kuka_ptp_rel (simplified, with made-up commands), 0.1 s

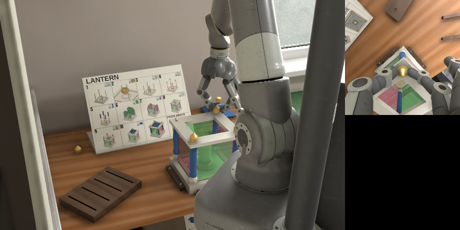R joints 37 20 -18 113 -7 57 98, 354 -384 204, 0 0 -100, -99 -12 0, 18, tips 0 -21 175, 30 94 176, 0 20 177, -30 103 173. Torso joints 776. Base. Camera -166 780 793, 46 -77 -44, -86 -51 -1

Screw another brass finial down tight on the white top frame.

PTP_REL {A1 -2.11, A2 0.30, A3 -2.57, A4 0.03, A5 1.25, A6 0.14, A7 10.22}
GRIP(3.1)
